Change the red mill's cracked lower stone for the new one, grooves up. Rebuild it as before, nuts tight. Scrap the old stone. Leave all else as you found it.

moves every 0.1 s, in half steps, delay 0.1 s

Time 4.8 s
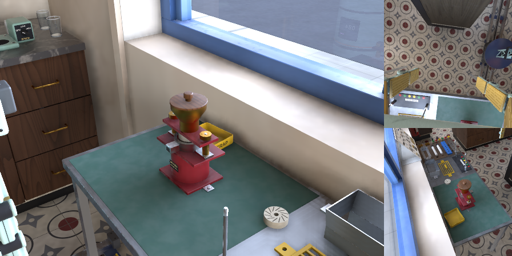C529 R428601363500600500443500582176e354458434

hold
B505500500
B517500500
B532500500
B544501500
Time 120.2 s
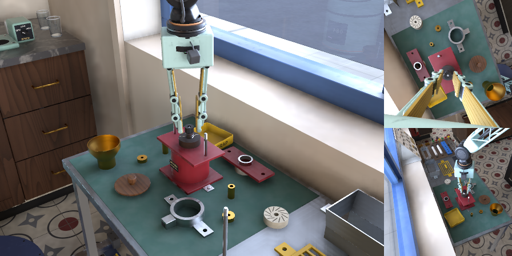C529 R497626483500600500400500501034e410464500

R500500500500580500500
R500500500500582500500
R500500500500582500500
R500500500500580500500
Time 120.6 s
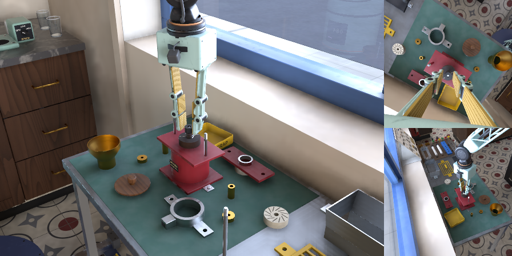C529 R497626483500600500418500558034e409464500

R500500500500580500500
R500500500500582500500
R499500502500582500500
R500500500500582500500
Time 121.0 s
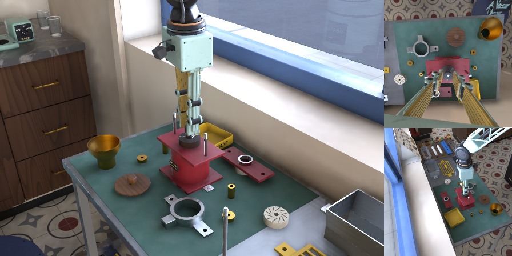C529 R497626483500600500465500594034e409464501

R500500500500580500500
R500500500500580500500
R500500500500580500500
R500500500500582500500
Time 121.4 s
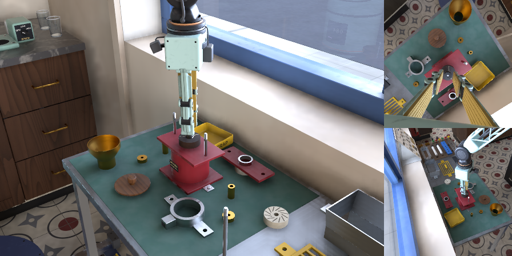C529 R496626483500600500525500597034e409464501

R500500500500582500500
R500500500500580500500
R500500500500580500500
R500500500501582498500
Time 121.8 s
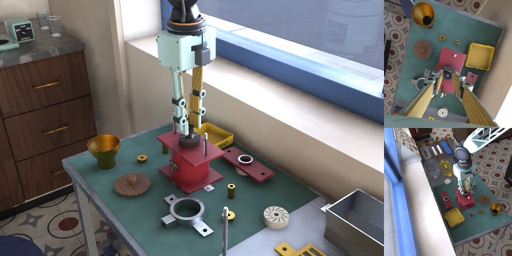C529 R496626483500600499575500566034e410464501

R500500500501582498500
R500500500500580500500
R500500500502580501500
R500500500500580500500
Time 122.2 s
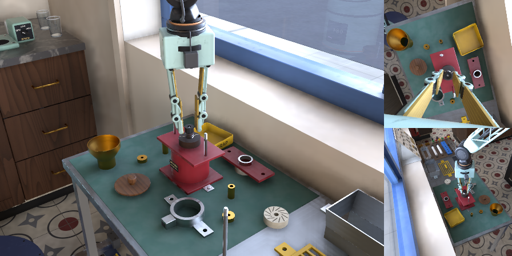C529 R497626483500600500599500511034e409464501

R498498499500574500466
R500500500500548500500
R500500500500512500500
R500500500500468500500
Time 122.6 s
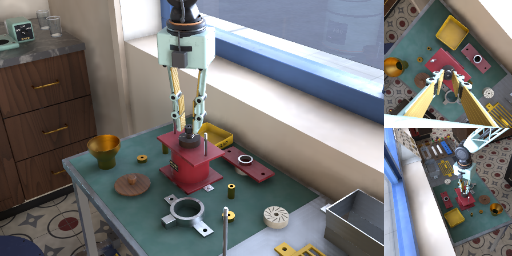C529 R496626483500600500595500468023e409464501

R499500502500434500500
R499500502500418500500
R499500502500416500500
R499500502500416500500
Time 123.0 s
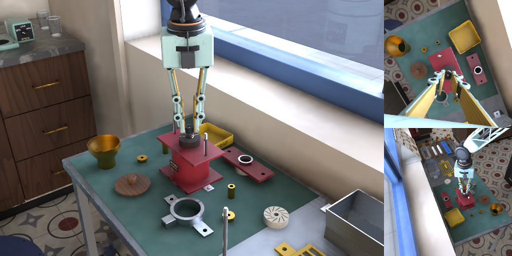C529 R497626483500600500599500513022e409464500

R499500502500416500500
R499500502500418500500
R499500502500418500500
R499500502500416500500
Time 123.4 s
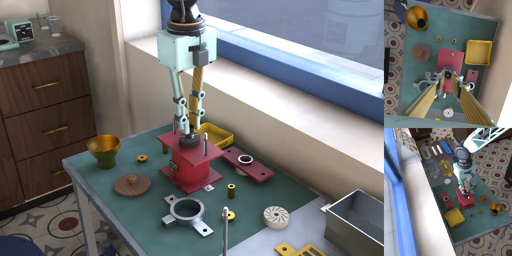C529 R497626483500600500574500567022e409464500

R499500502500416500500
R499500502500418500500
R499500502500418500500
R499500502500418500500
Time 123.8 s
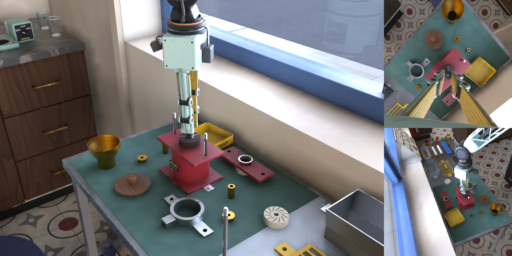C529 R497626483500600500522500598022e409464500

R497500501500418500500
R497500501500416500500
R497500501500416500500
R499500502500418500500
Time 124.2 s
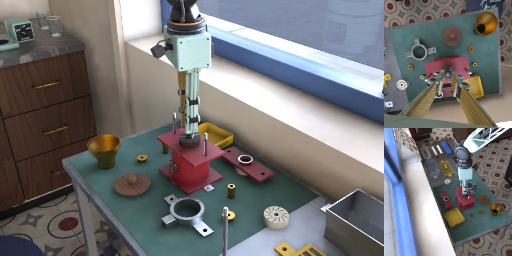C529 R497626483500600500462500593022e409463500

R498500499500418500500
R498500499500418500500
R498500499500418500500
R500500500500418500500
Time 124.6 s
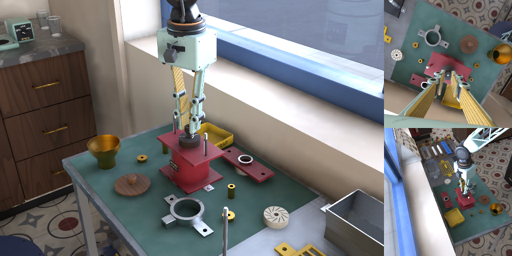C529 R497626483500600500416500555022e409464500

R500500500500418500500
R500500500498418499500
R500500500498420499500
R500500500500420500500
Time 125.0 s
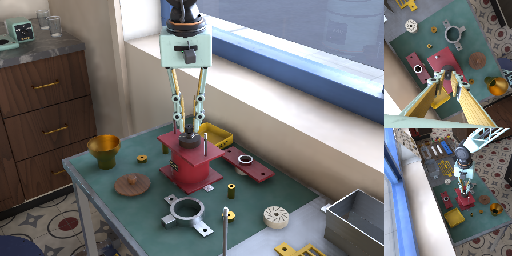C529 R497626483500600500400500497022e409463500

R500500500500420500500
R500500500500418500500
R500500500500418500500
R500500500500420500500
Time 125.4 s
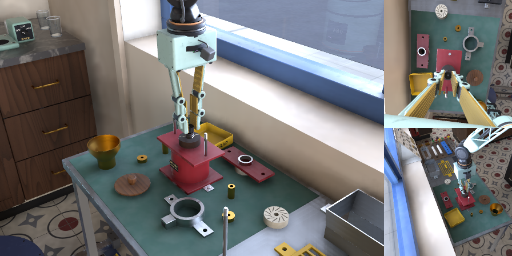C529 R496626483500600500420500441022e409464500

R500500500498420499500
R500500500500430500512
R500500500500456500500
R500500500500482500500
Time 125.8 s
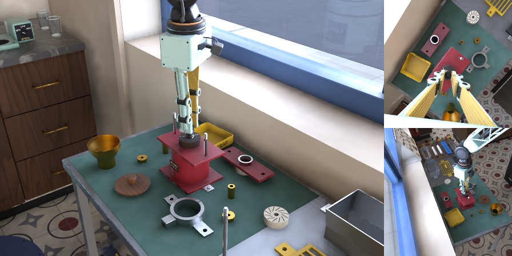C529 R496626483500600500461500408022e409464500

hold
R500500500500500500500
hold
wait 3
R500500500500534500500
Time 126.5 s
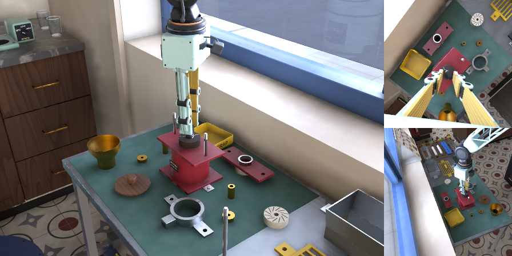C529 R496626483500600500465500406034e409464500

R500500500500566500500
R500500500500580500500
R500500500500582500500
R500500500500582500500
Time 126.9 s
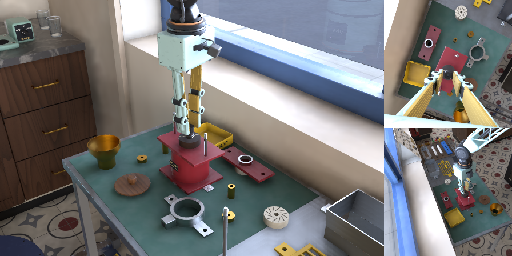C529 R496626483500600500433500426034e409464500

R500500500500580500500
R500500500500580500500
R500500500500582500500
R500500500500582500500
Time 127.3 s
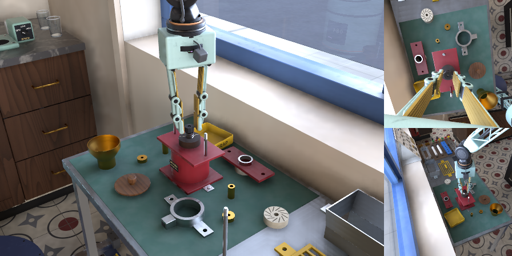C529 R496626483500600500402500478034e409463500

R500500500500582500500
R500500500500580500500
R500500500500580500500
R500500500500580500500
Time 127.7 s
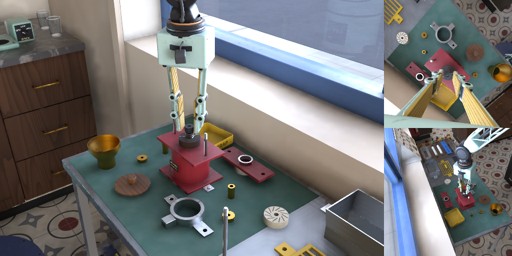C529 R496626483500600500407500538034e409463500

R500500500500580500500
R500500500500582500500
R500500500500582500500
R500500500502580501500
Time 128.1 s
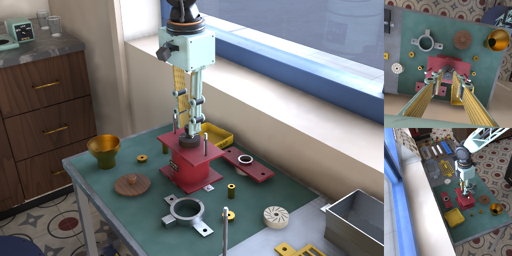C529 R496626483501600500445500584034e409463501

R500500500502580501500
R500500500500580500500
R500500500500580500500
R500500500500582500500
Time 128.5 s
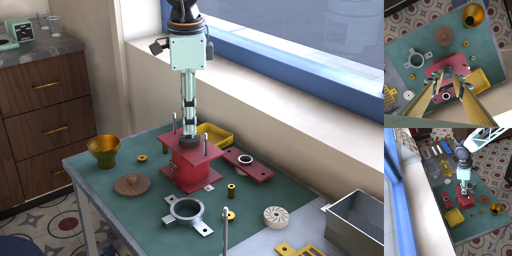C529 R496626483500600500502500600034e409463500

R501500498500582500500
R500500500500582500500
R500500500500580500500
R500500500500580500500
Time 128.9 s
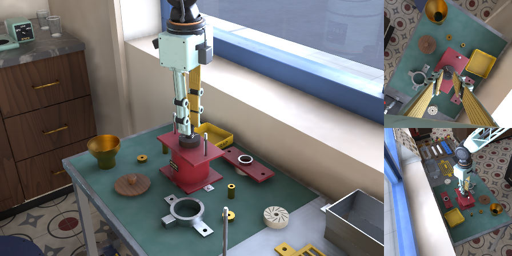C529 R496626483500600500559500581034e409463500

R500500500500580500500
R500500500500580500500
R500500500500582500500
R500500500500582500500
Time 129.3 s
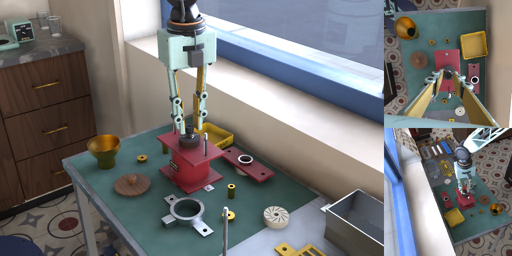C529 R496626483500600500594500533034e409463501

R500500500500580500500
R500500500500572500466
R500500500500548500500
R500500500500512500500
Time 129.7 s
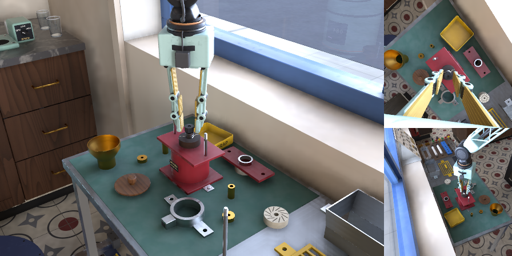C529 R496626483500600500597500475034e409464501

R500500500500468500500
R500500500500434500500
R500500500500420500500
R500500500500418500500
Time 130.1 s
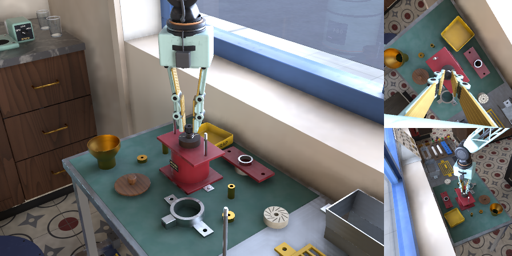C529 R497626483500600500600500491023e409463501

R500500500500418500500
R500500500500418500500
R500500500500420500500
R500500500500418500500
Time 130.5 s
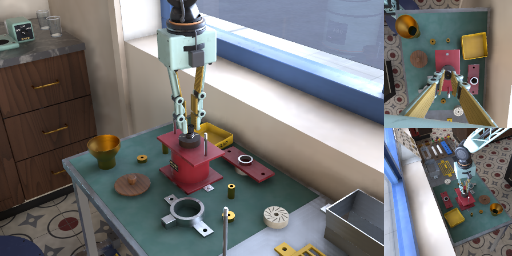C529 R497626483500600500587500550022e409463501

R500500500500418500500
R500500500500420500500
R500500500500420500500
R500500500500418500500
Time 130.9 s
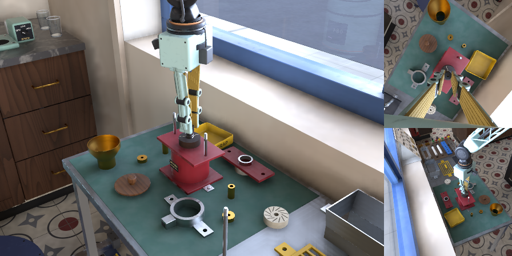C529 R497626483500600500543500590022e409463500

R500500500500418500500
R500500500500420500500
R500500500500420500500
R500500500499418502500
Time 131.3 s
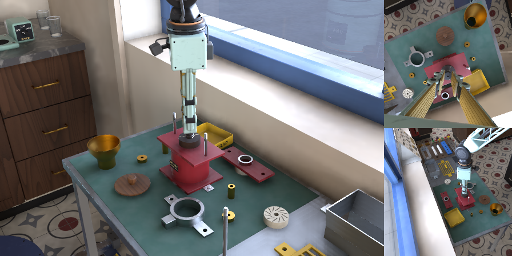C529 R497626483500600500484500599022e409463500

R500500500500418500500
R500500500500420500500
R500500500500420500500
R500500500500418500500
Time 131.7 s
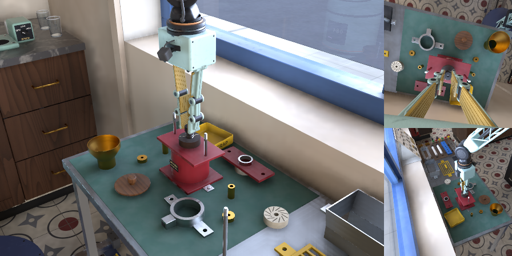C529 R497626483500600500430500572022e409464500

R500498500500418500500
R500498500500420500500
R500498500498420499500
R500498500500418500500
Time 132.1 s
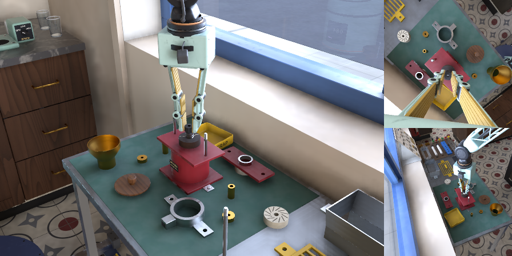C529 R497626483500600500402500520022e409464500

R500496500500418500500
R500496500500420500500
R500496500498418499500
R500500500500418500500
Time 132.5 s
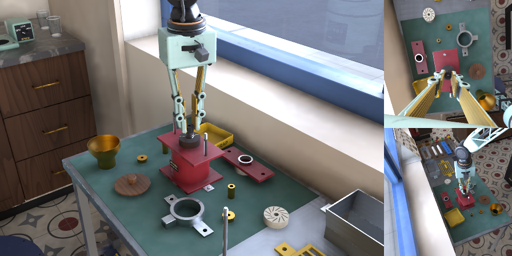C529 R497625483500600500408500460022e409463500

R500500500500418500500
R500500500500420500500
R500498500500432500500
R500498500500458500500
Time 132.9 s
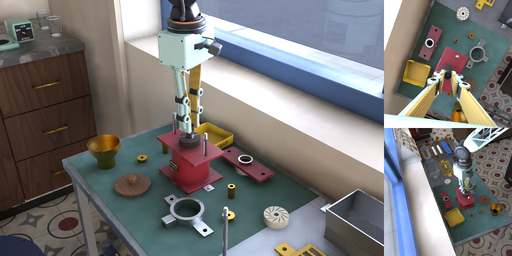C529 R497625483500600500447500415022e409463501

R500498500500482500500
R500498500500494500500
hold
hold
